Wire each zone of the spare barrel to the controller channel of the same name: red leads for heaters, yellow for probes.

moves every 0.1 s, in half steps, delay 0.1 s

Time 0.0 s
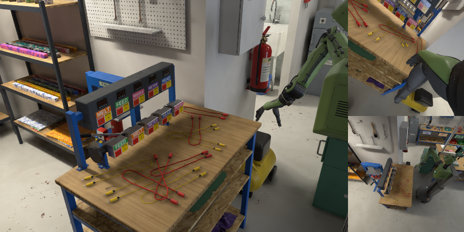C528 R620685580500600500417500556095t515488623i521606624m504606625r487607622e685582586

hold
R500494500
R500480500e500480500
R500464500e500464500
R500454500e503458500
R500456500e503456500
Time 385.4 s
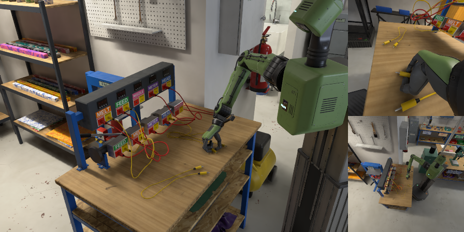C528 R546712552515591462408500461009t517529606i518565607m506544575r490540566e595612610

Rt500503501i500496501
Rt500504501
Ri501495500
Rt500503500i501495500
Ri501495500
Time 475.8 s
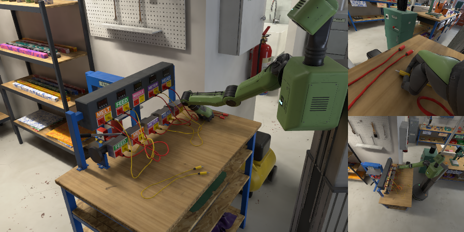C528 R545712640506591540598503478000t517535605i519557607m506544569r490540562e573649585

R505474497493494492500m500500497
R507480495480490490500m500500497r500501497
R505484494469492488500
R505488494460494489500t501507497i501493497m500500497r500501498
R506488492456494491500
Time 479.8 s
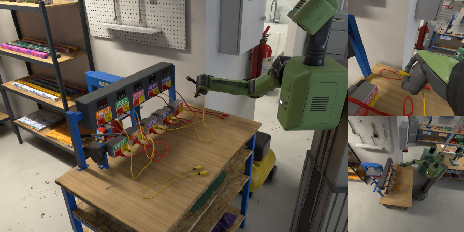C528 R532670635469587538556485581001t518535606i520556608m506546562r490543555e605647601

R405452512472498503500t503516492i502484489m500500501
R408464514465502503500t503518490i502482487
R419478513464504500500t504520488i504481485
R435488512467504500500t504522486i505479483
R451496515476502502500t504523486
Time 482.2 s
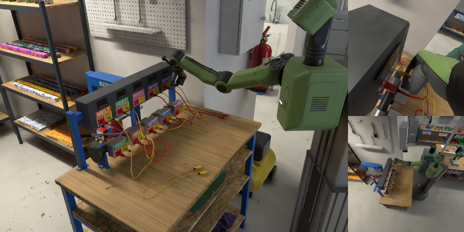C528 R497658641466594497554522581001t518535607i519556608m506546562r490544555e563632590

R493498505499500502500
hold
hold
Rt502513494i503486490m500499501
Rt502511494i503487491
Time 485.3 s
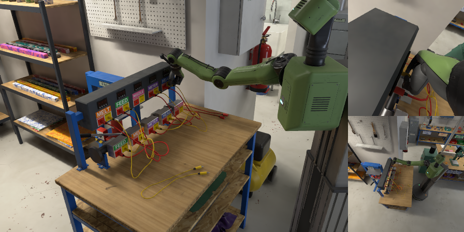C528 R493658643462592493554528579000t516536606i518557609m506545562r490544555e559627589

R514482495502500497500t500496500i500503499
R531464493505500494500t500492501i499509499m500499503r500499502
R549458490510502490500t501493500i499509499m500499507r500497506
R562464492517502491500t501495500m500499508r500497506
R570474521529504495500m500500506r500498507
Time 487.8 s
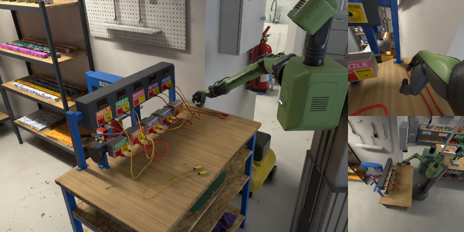C528 R529694653444581483457489589014t517526606i517568608m506543574r490540566e623618615

R523500474476468512500
R528498471479466511500
R535496469482464514500
R545494469488462516500
R556494470493460515500
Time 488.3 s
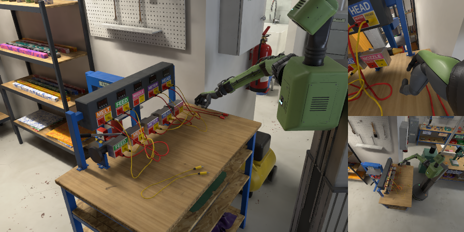C528 R534694646446570453435500576014t517526606i517568608m506543574r490540566e625622614

R574496474500458513500
R590498479507456511500
R603502492516458505500
R610504502522460497500
R610506512526464490500
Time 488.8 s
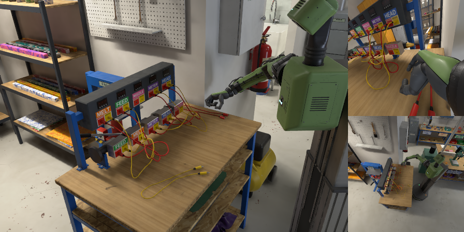C528 R557694639462566435410491543014t517526606i517568608m506543574r490540566e628625612

R609508519530466485500
R607512522531470483500
R607516522529472482500
R606524517528476484500
R602532509525478487500
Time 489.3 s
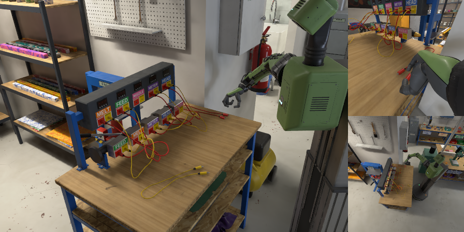C528 R583697644486583446402494517014t517526606i517568608m506543574r490540566e631618614

R590534499519486492500
R571532494512492497500
R539520495507496501500
R512506497503498500500
hold
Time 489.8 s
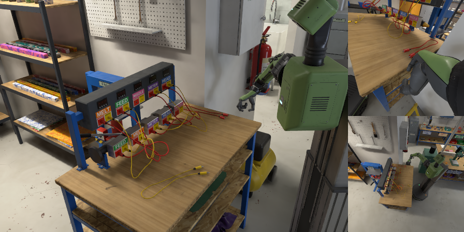C528 R608706646499592461400499502014t517526606i517568608m506543574r490540566e638619612

hold
hold
B500500501
B500500510
B500500528
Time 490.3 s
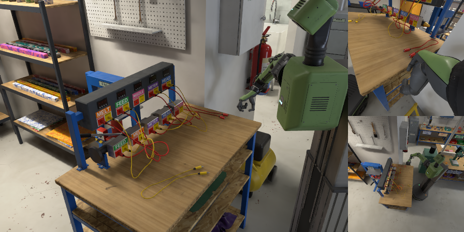C528 R607706646499592461400500502014t517526606i517568608m506543574r490540566e637619612

R496500499 B500500546
B500500558
B500500561
B500500557
B500500545
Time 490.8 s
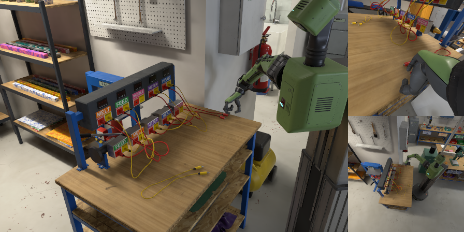C528 R582706640505592461401500486014t517526606i517568608m506543574r490540566e617619611

B500500527
hold
R504500501
hold
hold
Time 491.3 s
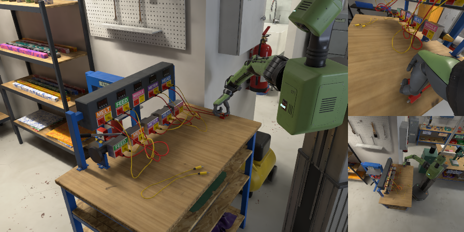C528 R569706635509592462403500477014t517526606i517568608m506543574r490540566e607619610

hold
hold
R503510502503504500500t500498500i499502500
R506518502504508501500
R503524500504508501500i500502500
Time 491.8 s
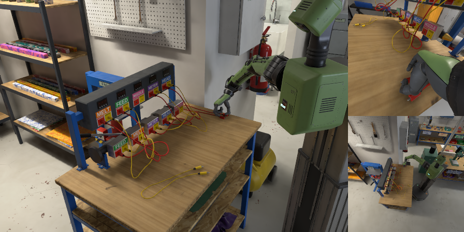C528 R570707635509592462402500478015t517525606i517568608m506543574r490540566e607619610

R495526496506508502500
R485518490502506501500
R478508486
R474504482496502499500
R472502481
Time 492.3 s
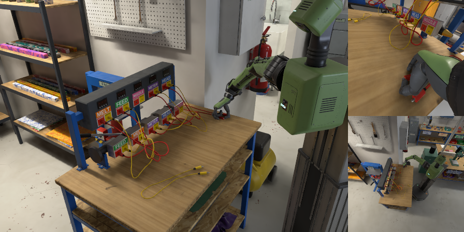C528 R568711634506593464401500484017t517524606i517570608m506543573r490540566e609621609

R471502482496502499500m500500502
R471502482496502499500
R471500482496504499500
R472500483496504499500m500501501
R475500486496504499500
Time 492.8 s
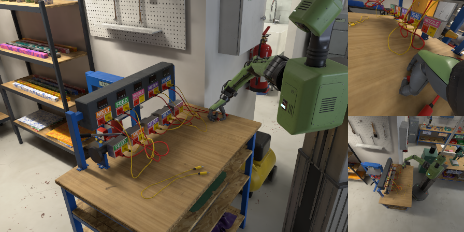C528 R560712629506592460401500486018t517524606i517570608m506543575r490540566e606620609

R479500491497504500500m500500499r500500501
R487500495m500500499
hold
hold
hold
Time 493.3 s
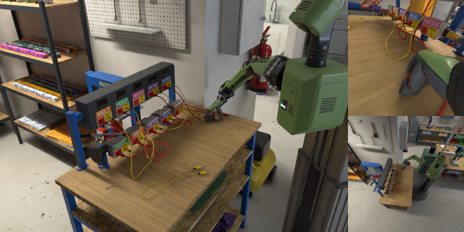C528 R556712627505591458401500489018t517523606i517570608m506544574r490540566e605619609

R505502507503500500500t500502499i500498499
R510502513506498499500t500507498i501494498m500500498r500500498
R511502519510496500500t501512497i502489496m500500497r500500497
R506502522513494503500t501513496i502489495m500500497
R500500520513494503500t499497501i499504502m500500502r500500502
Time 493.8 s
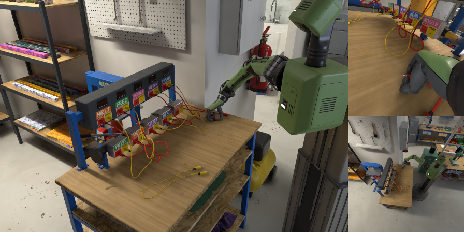C528 R557712630505593463401500487007t518531605i518562605m506544572r490540564e605619610

R495500516512496501500t498492502m500499504
R495500509t498490503i498509504
Rt500496501i500503501
R500500500t501500500
Ri500499500
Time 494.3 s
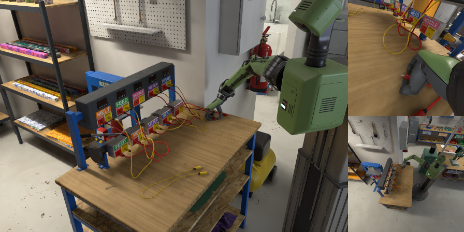C528 R557712633505595470401500484016t517524606i517569608m506543575r490540566e604619610

Rt500504499i500496499m500500498r500500499
Rt500501500i500499500m500500499r500500499
Rr500499500
R501500498r500500501
Ri500501500
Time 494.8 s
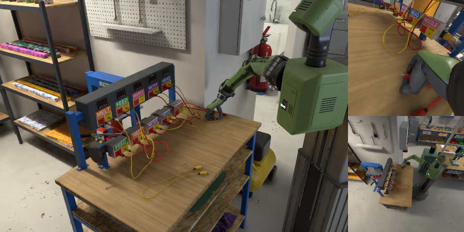C528 R557712633505595470401500484014t517526606i517567608m506543574r490540566e604619610

Rm499501501
hold
hold
Rm500500501
R503500502
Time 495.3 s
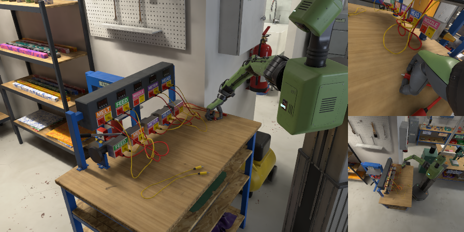C528 R557712633505595470401500484014t517526606i517568608m506544574r490540567e605619610

R507500508500502500500
R507500513500506500500
R506500515500508500500
R503500515500510500500m501499500
R499500514502510501500
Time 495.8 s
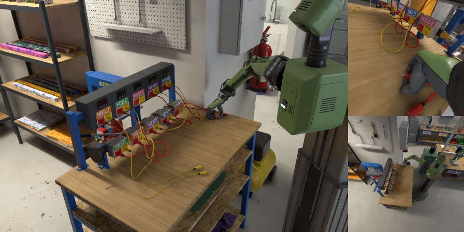C528 R558712636504595470401500489015t517526606i517568608m506544575r490540567e605619609

R498500509
hold
R500500500500502500500
hold
Rt499500500
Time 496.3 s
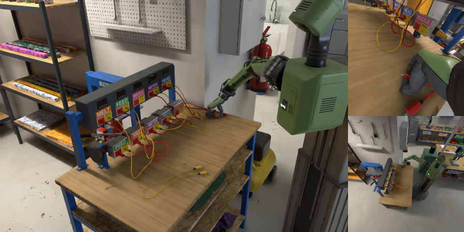C528 R558712638502595470400500493014t517526606i517568608m507543575r490540567e606620609

Ri500495500
Rm499500500
Ri501495500
Ri501495500
Ri501495500
Ri500495500
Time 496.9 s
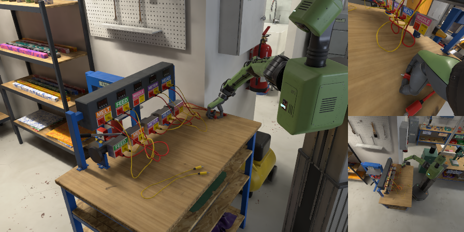C528 R558712638502595470400500493011t517526606i518562608m506543574r490540567e606620609

Ri500495500
Ri500495500
Ri501495500
Ri501495500
Rt500502499i500498498r500500499
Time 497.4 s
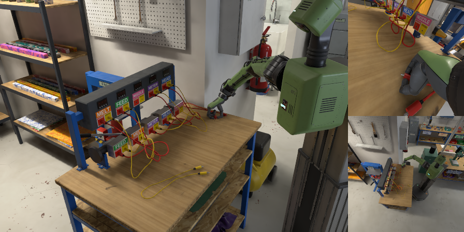C528 R558712638502595470400500493008t517526606i519555608m506543574r490540567e606620609

Rt501506498i501496496m500500498r500500497
Rt501510497i501493495m501500497
Rt500506498i501495497m500500497r500500497
R500500490497496500500m500500497r500500497
R501500476496492499500t499502498m500500497r500500497
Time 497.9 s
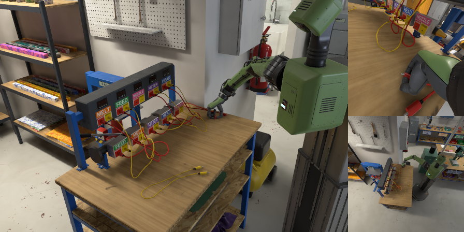C528 R558712638502595470400500493004t518530607i519555608m506543572r490540564e606620609

R501500463493486499500t499500499m500500497r500500497
R503500454491482498500i501495497m500500497r500500497
R508500451491480498500m500500497
R512500449491478498500t500500499m500500497r500501498
R514500450491478498500m500500497
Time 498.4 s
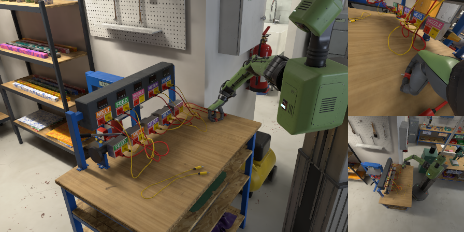C528 R559712630506594465402500482005t517529606i519556608m506543567r490540559e605618610

R515500448490480497500m500501498r500501499
R516500454491482498500r500501499
R514500463492486497500m500501499r500501499
R511500476494490498500t501502500r500501499
R506500489t501501500
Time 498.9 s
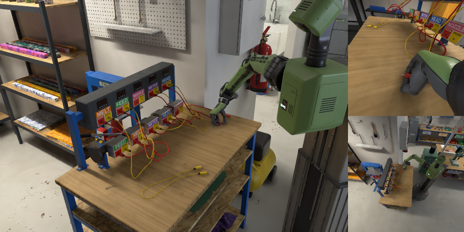C528 R563712617515591460407500464005t517529605i519555607m506544564r490542557e604615610

hold
Rt500502500i501495498
Rt500501500
Ri500498499
R500500497t500499500i500500499
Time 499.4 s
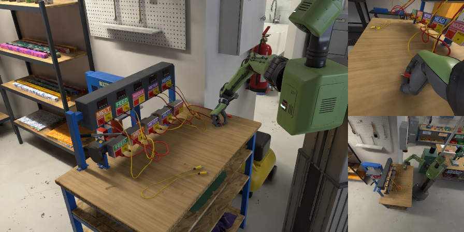C528 R564712615517590459408500461005t517529606i519556608m506545563r490543556e604615611

Rt500498500i500501500
Rt500497500i500502500
Rt500495500i500503499
Rt499493502i498511500m500499503r500499502
Rt499493502i498511500m500499506r500499505
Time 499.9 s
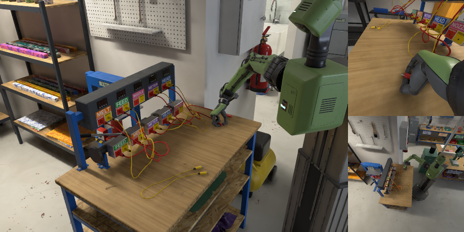C528 R564712615517589459408500461008t517527606i519557608m506545563r490543556e604615610

Rt499494501i499507500m500499507r500499505
R503500502t499495500m500500506r500499506
R505502507504502501500t499496500m500500506r500499505
R504504511t499500500m500499505
R502506514504502501500t500505500m500499506
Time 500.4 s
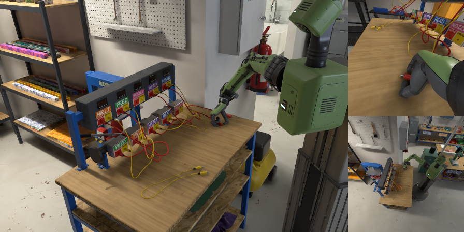C528 R564712615517590460408500462022t516518606i518568607m506544569r490541564e604615610

R500506516504502501500t501507500m500501505
R499506514503504500500t501506500m499501506
R499504507t500504499m499501505
R500502503502502501500m500500502
Ri500498500m500500499
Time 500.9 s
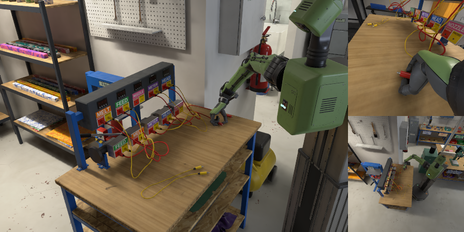C528 R563712618516591462407501463016t519524606i518568607m506544575r490540566e604615610

Rt499504499i500494498m500500497r500500498
Rt500506499i501492498r500500497
Rt500505499m500500497
Rt499497502i499505502m500500502r500500502
Rt499495502
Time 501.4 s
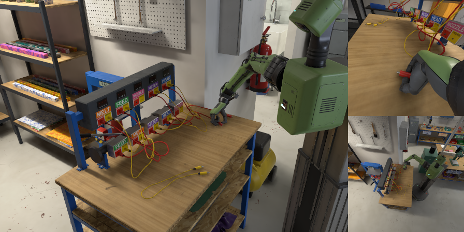C528 R563713619515592463407500464006t518530604i519561605m506544572r490540563e604616610

Rt499493503
Rt499494502i499505501m500500502
Rt499495502i499504501
Ri499503501
hold
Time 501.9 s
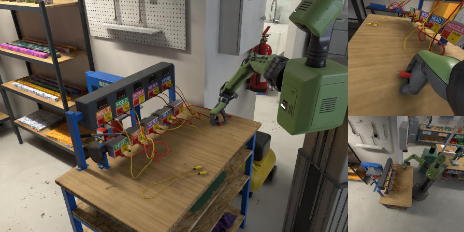C528 R563712619515592463407500463014t518526606i517568607m506543575r490541566e604615610

Rt498497501
hold
hold
Rt498497502i499502502
Rt498498502
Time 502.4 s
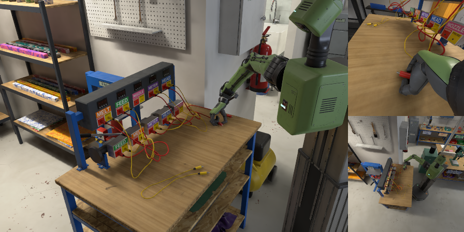C528 R563712619515592463407501463015t518525606i517568607m506543575r490541566e604615610

hold
Rt498498501
Rm500500499
hold
Ri500501501
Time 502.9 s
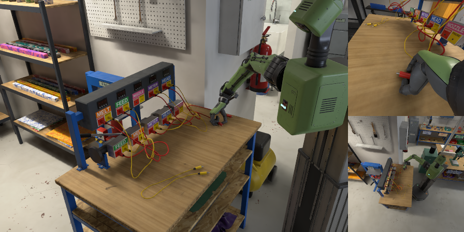C528 R563712619515592463407500464015t517525606i517568608m506543575r490541566e604615610

hold
hold
Rt497498501
hold
Rt497499501i499501502
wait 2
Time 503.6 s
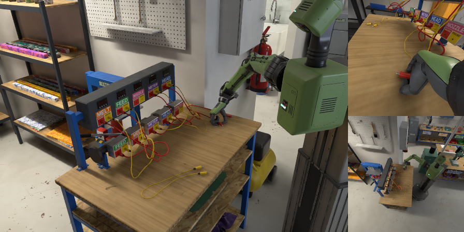C528 R563712619515592463407500464015t517525606i517568608m506543574r490541566e604615610

Rt497499500
hold
R504504498500500500500
hold
Rt498500500
hold
Rt499500500
hold
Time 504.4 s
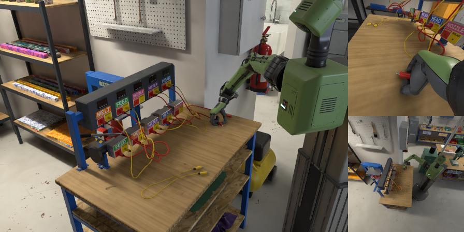C528 R563712619515592463407500463015t516525606i517568608m506543574r490541566e604616610

hold
hold
hold
Ri500500501
hold
Rt500499500
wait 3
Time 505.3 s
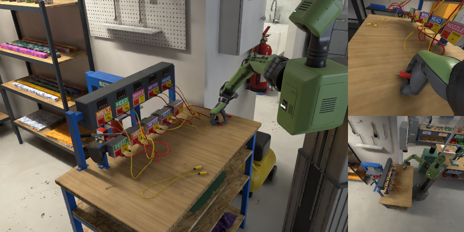C528 R563712619515592462407500463015t516525605i517568608m506543574r490541566e604616610

Rt501500500
hold
Ri499501501
Rt500500501
Rt500501501
hold
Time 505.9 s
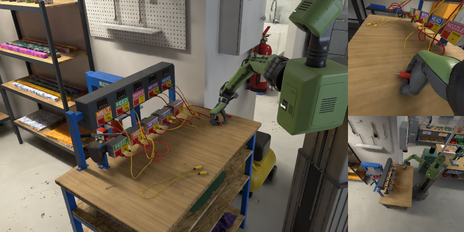C528 R563712619515591462407500463015t517525606i517568607m506543574r490541566e604616610

hold
hold
Rt500500501i499500502
hold
hold
hold
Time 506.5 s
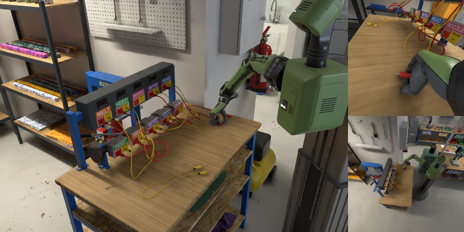C528 R563712619515591463407500463015t517526606i517569608m506543574r490541566e604615610

hold
hold
Ri500500501
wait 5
R502500497
R502490497i499499501e503488500
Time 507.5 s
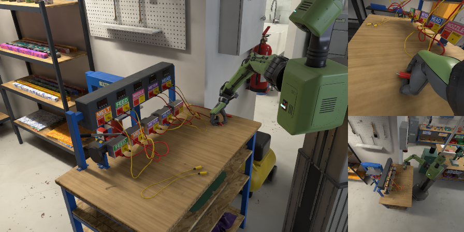C528 R563712619515592463407500463015t517526606i517568608m506543574r490541566e604615610

R502476497e503474500
R501460498e500462500
R501446498i500500499e497454500
R501440498e497452500
R501444498e497452500
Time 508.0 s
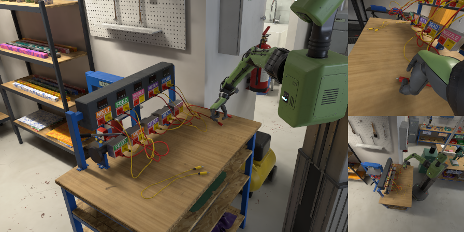C528 R563703619515591462407500463014t517526607i517568608m506543574r490541566e604608610

R501448498e500454500
R501450498e500456500
R502450497e500454500
R501452496e500456500
R501452496e500456500
